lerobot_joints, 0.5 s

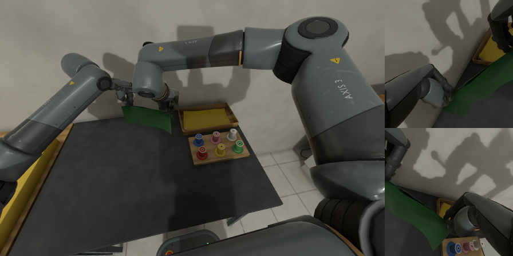R joints 103 41 -90 89 -108 85 -80, 577 -9 168, 0 0 -100, 87 -49 0, 0, tips 17 42 122, 24 55 125, 6 52 123, -14 43 57. L joints 51 49 -36 99 59 -74 18, 666 151 171, 0 1 -100, -87 49 1, 0, tips 17 -41 122, 24 -48 124, 6 -43 122, -14 -43 56. Torso joints 616. Base. Head -12 48. Camera 128 -17 553, 65 -14 -74, -21 -98 0
{"right_j1.pos": 102.9, "right_j2.pos": 40.7, "right_j3.pos": -90.2, "right_j4.pos": 89.0, "right_j5.pos": -108.2, "right_j6.pos": 84.6, "right_j7.pos": -79.7, "right_grip.pos": 0, "right_thumb_x.pos": 17.2, "right_thumb_y.pos": 41.6, "right_thumb_z.pos": 121.7, "right_index_x.pos": 24.2, "right_index_y.pos": 55.3, "right_index_z.pos": 124.5, "right_middle_x.pos": 5.6, "right_middle_y.pos": 51.7, "right_middle_z.pos": 123.0, "right_ring_x.pos": -13.5, "right_ring_y.pos": 42.6, "right_ring_z.pos": 56.5, "left_j1.pos": 51.0, "left_j2.pos": 48.9, "left_j3.pos": -35.9, "left_j4.pos": 98.7, "left_j5.pos": 59.4, "left_j6.pos": -73.7, "left_j7.pos": 17.8, "left_grip.pos": 0, "left_thumb_x.pos": 16.6, "left_thumb_y.pos": -41.2, "left_thumb_z.pos": 121.9, "left_index_x.pos": 23.6, "left_index_y.pos": -48.1, "left_index_z.pos": 124.2, "left_middle_x.pos": 5.6, "left_middle_y.pos": -42.6, "left_middle_z.pos": 122.3, "left_ring_x.pos": -13.5, "left_ring_y.pos": -42.7, "left_ring_z.pos": 56.5, "t1.pos": 616.2, "forward.pos": 0.0, "left.pos": 0.0, "turn_left.pos": 0.0, "pan.pos": -11.9, "tilt.pos": 48.1}

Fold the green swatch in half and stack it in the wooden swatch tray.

{"right_j1.pos": 103.0, "right_j2.pos": 40.2, "right_j3.pos": -90.1, "right_j4.pos": 88.8, "right_j5.pos": -108.2, "right_j6.pos": 84.8, "right_j7.pos": -79.5, "right_grip.pos": 0, "right_thumb_x.pos": 20.6, "right_thumb_y.pos": 66.9, "right_thumb_z.pos": 109.3, "right_index_x.pos": 23.3, "right_index_y.pos": 38.9, "right_index_z.pos": 117.4, "right_middle_x.pos": 5.6, "right_middle_y.pos": 40.4, "right_middle_z.pos": 116.8, "right_ring_x.pos": -13.4, "right_ring_y.pos": 42.7, "right_ring_z.pos": 56.5, "left_j1.pos": 50.6, "left_j2.pos": 49.2, "left_j3.pos": -35.7, "left_j4.pos": 98.9, "left_j5.pos": 59.3, "left_j6.pos": -73.7, "left_j7.pos": 18.1, "left_grip.pos": 0, "left_thumb_x.pos": 21.0, "left_thumb_y.pos": -67.1, "left_thumb_z.pos": 108.6, "left_index_x.pos": 22.7, "left_index_y.pos": -31.7, "left_index_z.pos": 116.5, "left_middle_x.pos": 5.6, "left_middle_y.pos": -32.6, "left_middle_z.pos": 115.6, "left_ring_x.pos": -13.4, "left_ring_y.pos": -42.7, "left_ring_z.pos": 56.6, "t1.pos": 616.2, "forward.pos": -0.1, "left.pos": 0.0, "turn_left.pos": -6.1, "pan.pos": -11.8, "tilt.pos": 48.1}
